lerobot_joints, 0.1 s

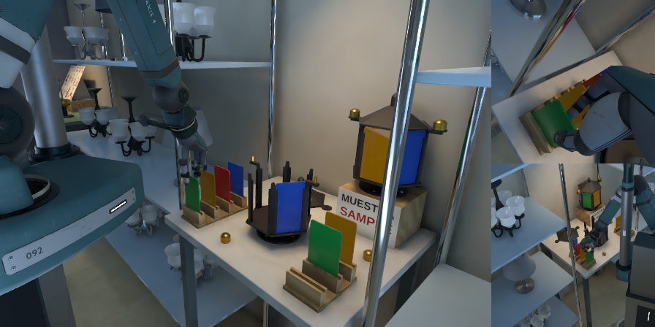R joints -85 22 132 -1 0, 84 427 126, -2 -18 -98, 9 98 -18, 10, tips 15 29 124, 15 64 125, 7 44 74. Torso joints 651. Base. Camera 502 -223 427, -36 88 -32, 93 38 0
{"j1.pos": -84.8, "j2.pos": 22.4, "j3.pos": 131.8, "j4.pos": -1.0, "j5.pos": 0.1, "grip.pos": 11, "thumb_x.pos": 15.0, "thumb_y.pos": 28.6, "thumb_z.pos": 124.3, "index_x.pos": 15.0, "index_y.pos": 64.4, "index_z.pos": 125.4, "middle_x.pos": 6.5, "middle_y.pos": 43.5, "middle_z.pos": 73.6, "t1.pos": 651.4, "forward.pos": 0.0, "left.pos": 0.0, "turn_left.pos": 0.0}

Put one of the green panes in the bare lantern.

{"j1.pos": -84.8, "j2.pos": 23.1, "j3.pos": 131.9, "j4.pos": -2.0, "j5.pos": 0.1, "grip.pos": 4, "thumb_x.pos": 15.0, "thumb_y.pos": 31.9, "thumb_z.pos": 124.2, "index_x.pos": 16.0, "index_y.pos": 59.4, "index_z.pos": 125.5, "middle_x.pos": 6.5, "middle_y.pos": 43.6, "middle_z.pos": 73.8, "t1.pos": 651.4, "forward.pos": 0.0, "left.pos": 0.0, "turn_left.pos": 0.0}
